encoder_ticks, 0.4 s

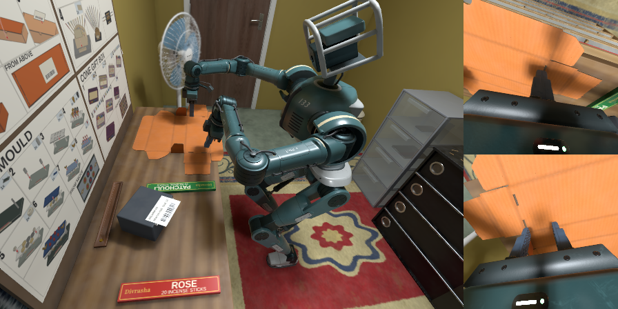R joints 88 39 -83 81 88 -95 39, 542 -220 53, 2 1 -100, -6 100 1, 44. L joints 86 24 -84 107 72 -87 89, 458 25 44, 29 -9 -95, -9 99 -12, 0. Torso joints 260. Base. Camera 463 786 634, -11 -76 -64, -99 5 11
3055,2491,1106,2974,3045,969,2488,44,3029,2323,1087,3268,2865,1053,3056,0,260,0,0,2048

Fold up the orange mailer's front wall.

3067,2413,1081,2973,3060,984,2566,83,3006,2257,995,3501,2593,1005,3388,0,257,0,0,2048
